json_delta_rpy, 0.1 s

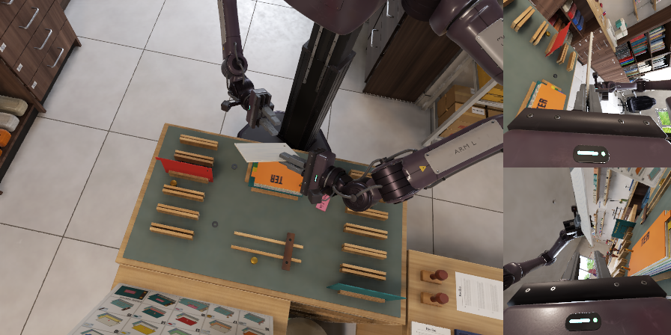R 317 84 148, 34 89 32, 37 18 -91, 26. L 410 182 222, 4 -92 -39, -54 -35 77, 3. Base. Camera 770 323 988, -34 -22 -91, -65 76 6

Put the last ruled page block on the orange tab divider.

{"right": {"position": {"x": 1.4, "y": -1.8, "z": 2.1}, "rotation": {"roll": 0.4, "pitch": -1.3, "yaw": 1.2}}, "left": {"position": {"x": -11.2, "y": 3.4, "z": -2.8}, "rotation": {"roll": -2.2, "pitch": 1.6, "yaw": 0.6}, "grip": 0.00}}
